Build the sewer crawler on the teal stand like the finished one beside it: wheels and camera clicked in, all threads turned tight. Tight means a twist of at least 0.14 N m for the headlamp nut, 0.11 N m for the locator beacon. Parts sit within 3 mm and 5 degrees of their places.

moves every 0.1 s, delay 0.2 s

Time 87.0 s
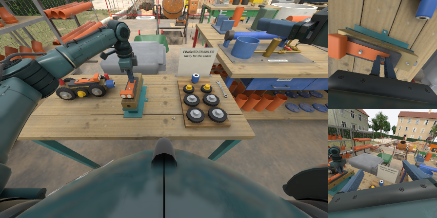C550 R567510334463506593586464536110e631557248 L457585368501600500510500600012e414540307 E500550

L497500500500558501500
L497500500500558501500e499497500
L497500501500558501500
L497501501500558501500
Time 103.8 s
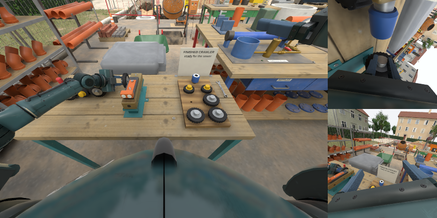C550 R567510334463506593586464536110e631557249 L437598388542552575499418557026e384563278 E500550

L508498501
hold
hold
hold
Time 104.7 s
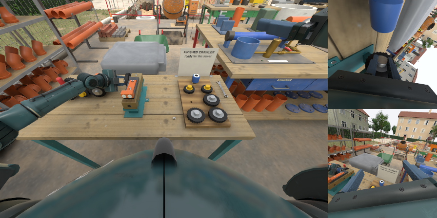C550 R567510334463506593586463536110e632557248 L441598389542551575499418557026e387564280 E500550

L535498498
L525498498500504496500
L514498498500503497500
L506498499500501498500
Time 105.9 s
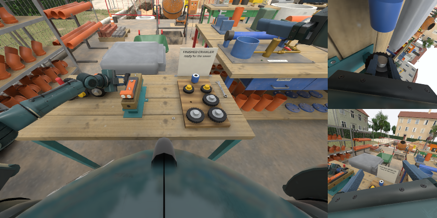C550 R567510334463506593586464536110e631557248 L439597389542551575499418557036e385564279 E500550

hold
L493495497500500500504
L479484492
L477470492500501501500
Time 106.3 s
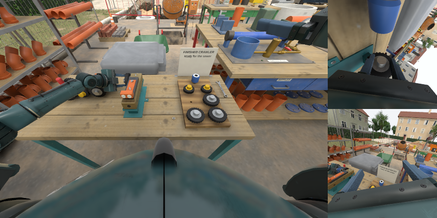C550 R567510334463506593586464536110e631557248 L436596388542551575499418557047e384563278 E500550

L489458495501502501500
L504452498502503503500
L514451499503504506500
L525459498505506510500
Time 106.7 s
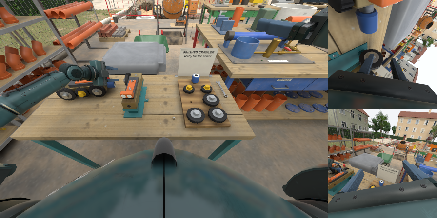C550 R567510334463506593586464536110e631557248 L433580385543551575502417556047e380556276 E500550

L538471497508510514500e508488516
L547485496510514518500
L550494496511515520500
L552499496512515520500
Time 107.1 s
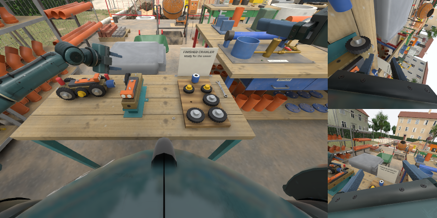C550 R567510334463506593586464536110e631556248 L447566384543552574527415544047e383551282 E500550

L553500495512515520500
L553501495512515520500
L552501495512515520500
L552503495511516520500
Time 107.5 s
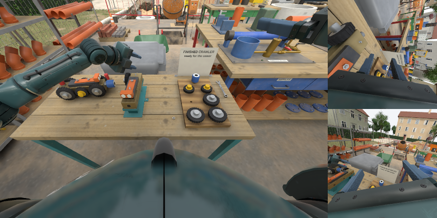C550 R567510334464506593586464536110e631556248 L473566382543552573564425516047e392551292 E500550

L552505495511516520500
L551508496512515520500
L550510496512515519500
L550514495511515519500
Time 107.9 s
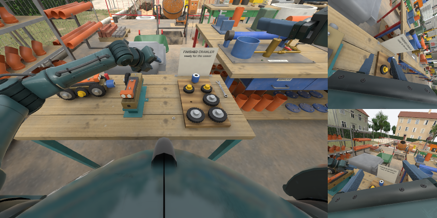C550 R567510334464506593586464536110e631556248 L493569381544553572583444491047e406549302 E500550

L548518495511514518500
L546524495511513517500
L544528496510513516500
L540529496509512515500
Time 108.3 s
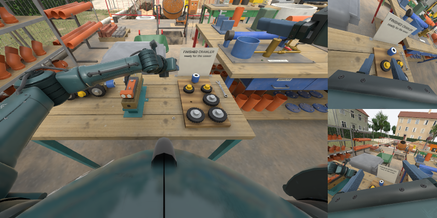C550 R567510334464506593586464536110e631556248 L517578379544554572590476463047e422549309 E500550

L536527496509511514500
L528522497507509511500
L518514498504506506500
L509508499502503503500
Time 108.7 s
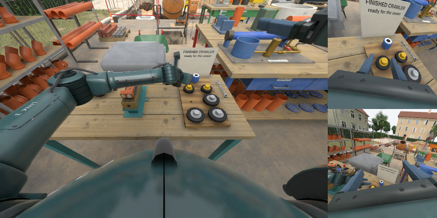C550 R567510334464506593586464536110e631556248 L531589378545554571585498448047e437550311 E500550

hold
hold
hold
L508518510
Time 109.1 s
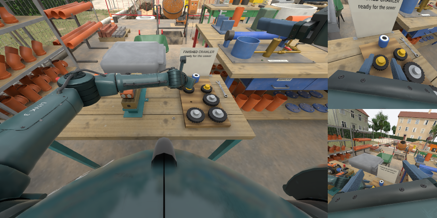C550 R567510334463506593586464536110e631556248 L533590378545554571584500446047e439551311 E500550

L515534518
L513533515
L506522508
L502511503
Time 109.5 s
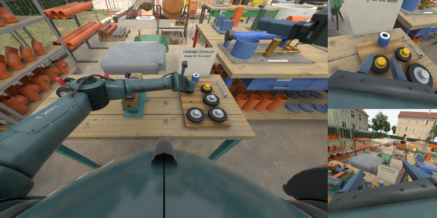C550 R567510334463506593586464536110e631556248 L537601383545554571584500447047e447556309 E500550

hold
hold
L500500500500500500460
L500500500500500500460
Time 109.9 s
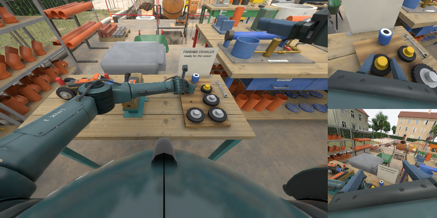C550 R567510334463506593586464536110e631556248 L538603384545554571584500447047e449558309 E500550

L500500500500500500460
L500500500500500500463
L500500500
hold
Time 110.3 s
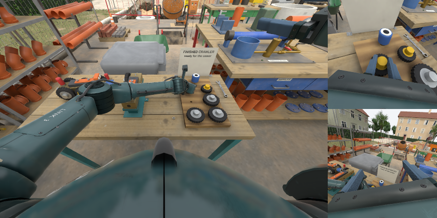C550 R567510334463506593586464536110e631556248 L538603384545554571585500447026e449558309 E500550

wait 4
L500501500
hold
hold
L500487500
L499472500
L492458500498498497500
L482455499495495493500
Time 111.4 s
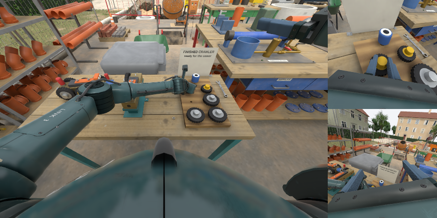C550 R567510334463506593586464536110e631556248 L538600384545554571584500447026e448554310 E500550

L469459498492492489500
L460467496489490485500
L454472495487488483500
L452475495486487482500
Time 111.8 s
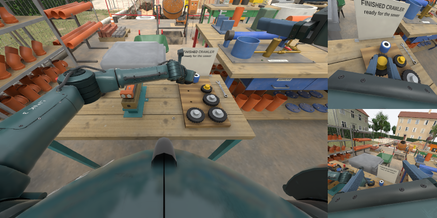C550 R567510334463506593586464536110e631556248 L528582383545555570588485455026e433548311 E500550

L450480495486487482500
L448485495486486482500
L447488496485486481500e456502481
L447491495484486481500e458500479
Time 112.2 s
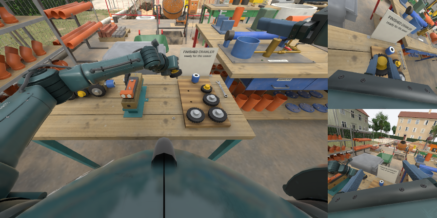C550 R567510334463506593586464536110e631556248 L507572380547556568586454478026e413548305 E500550

L446494495484485481500
L446496495484485481500
L446497495484485482500
L445499494484485482500
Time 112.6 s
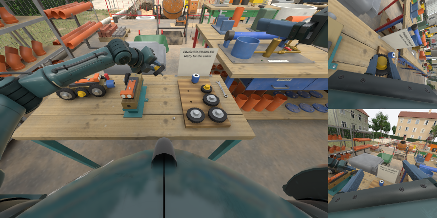C550 R567510334463506593586464536110e631557248 L483569378549558565571430509026e395549295 E500550

L446500495484485482500
L446500495484485483500
L446501495483485483500
L446502494483485483500
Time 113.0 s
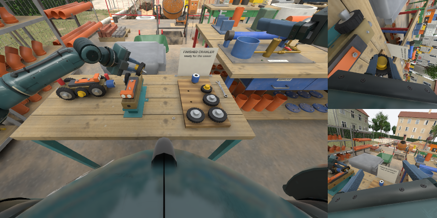C550 R567510334463506593586464536110e631557248 L457568375552559562540420544026e383549282 E500550

L448507494484485484500e482496474
L452514495485486485500e486497478
L464525497489489489500
L478534498493494494500
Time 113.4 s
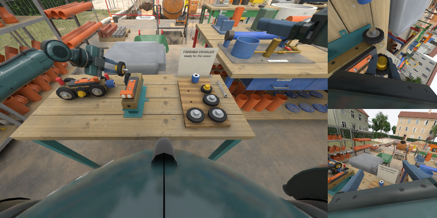C550 R567510334463506593586464536110e631557248 L436570372553561559511426566026e375548271 E500550

L490529499497497497500
L495517499499498499500
L498507499
hold
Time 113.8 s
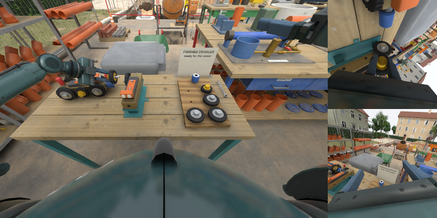C550 R567510334463506593586464536110e631557248 L428582371554561558498432573026e374551268 E500550

hold
hold
hold
L503514496
L506527493
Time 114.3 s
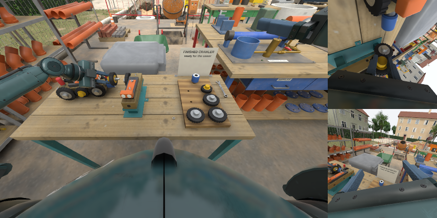C550 R567510334463506593586464536110e631557248 L427583371553561559498432573026e374552268 E500550

L506531491
L505526492
L503518494
L503510497
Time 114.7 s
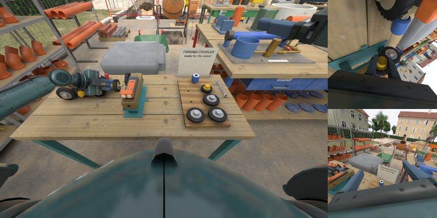C550 R567510334463506593586464536110e631557248 L430596368553561559498432573026e374555266 E500550

L505505499
L509501500
L509499500
L506499500
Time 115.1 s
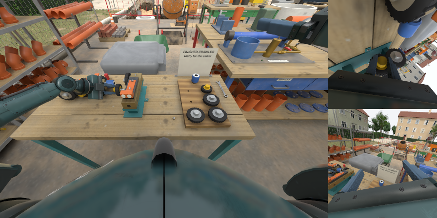C550 R567510334463506593586464536110e631557248 L433598367553561559498432573026e374556266 E500550

L503500500
hold
hold
L500499499
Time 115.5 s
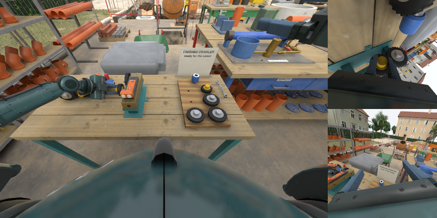C550 R567510334463506593586464536110e631557248 L434598367553561559498432573026e375556267 E500550

hold
hold
L501499500
L503499500
L505499500
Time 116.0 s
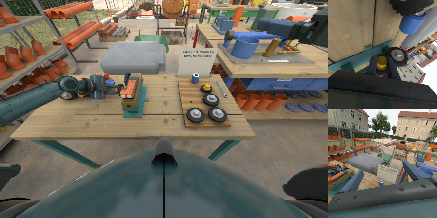C550 R567510334463506593586464536110e631557248 L434598367553561559498432573026e375556267 E500550

L506499500
L508499500
L509500500e502498505
L512499500
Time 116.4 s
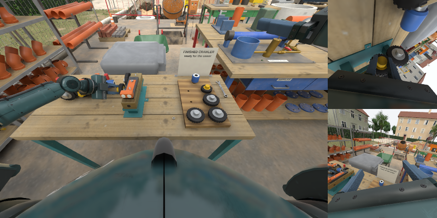C550 R567510334463506593586464536110e631557248 L436598367553562558498432573026e375557268 E500550

L511499500
L507499500
hold
hold
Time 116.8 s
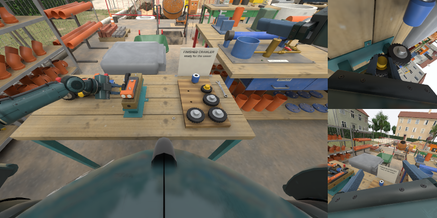C550 R567510334463506593586464536110e631557248 L440598367552562559499432573026e376556269 E500550

L512499499500502498500
L519499499500503496500
L526499499500503495500
L532498499500504495500
L532498498
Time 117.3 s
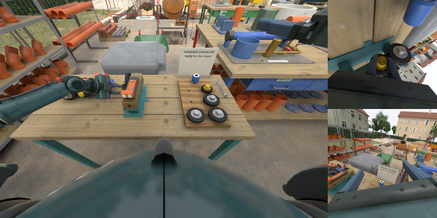C550 R567510334463506593586463536110e632557248 L441598367553561558498432573026e377557270 E500550

L530498498
L521498498500503497500
L511499498500502498500
L504499499500501499500
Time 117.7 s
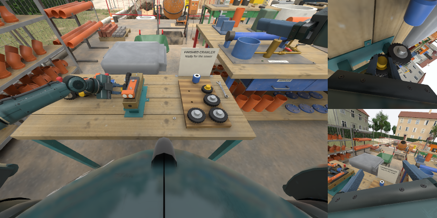C550 R567510334463506593586463536110e632557248 L441598367553561558498432573026e377557269 E500550

L499499499500500500500
L498499500
L498499500
hold
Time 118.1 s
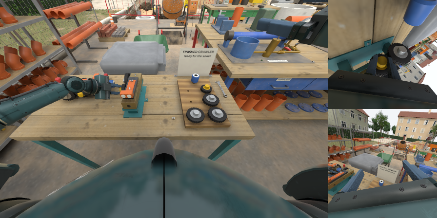C550 R567510334463506593586464536110e631557248 L439598367553561558498432573026e376557269 E500550

hold
L497499500500500500518
hold
L498500499
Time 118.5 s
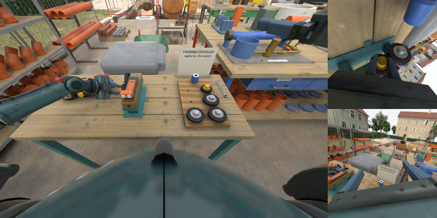C550 R567510334463506593586464536110e631557248 L439598367553561559498432573035e376557269 E500550

hold
L492495497500501500504
L478483494
L477468493501501501500
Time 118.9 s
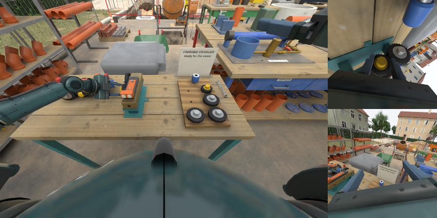C550 R567510334463506593586464536110e631557248 L438597367553561558498432573048e375556268 E500550

L489455495502501502500
L505450496503503503500e496483499
L516450495505506505500e499483505
L528460491508510509500
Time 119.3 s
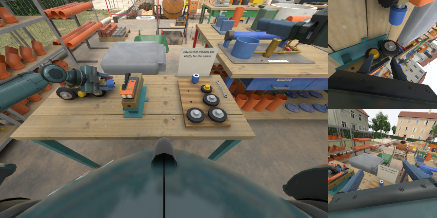C550 R567510334463506593586464536110e631557248 L433580364553561559502430571048e372549264 E500550

L540474486512515513500
L548487483516518516500
L551495482517519517500
L552499481517519517500
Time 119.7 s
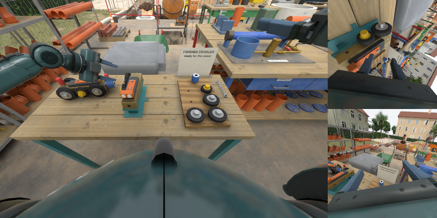C550 R567510334463506593586464536110e631556248 L452567358553561559534421551048e373546269 E500550

L552500481517519517500
L553501482517519517500
L552502482516519517500
L551503481516519517500
